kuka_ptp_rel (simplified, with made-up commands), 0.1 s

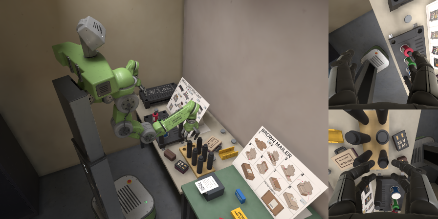R joints 15 -14 53 74 59 -146 -121, 456 -295 936, 0 0 -100, -96 26 0, 37, tips 18 -26 146, 18 26 146, -18 26 146, -18 -26 146. L joints 15 -34 83 65 117 151 -118, 421 288 1000, 0 0 -100, 77 -64 0, 126, tips 18 74 147, 18 -74 147, -18 -74 147, -18 74 147. Torso joints 795. Base. Camera -321 -1036 2022, 48 62 -62, 78 -63 -3

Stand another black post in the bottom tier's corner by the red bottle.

R: PTP_REL {A1 -0.01, A2 0.03, A3 -0.20, A4 0.08, A5 -0.15, A6 0.19, A7 -0.15}
R: GRIP(36.8)
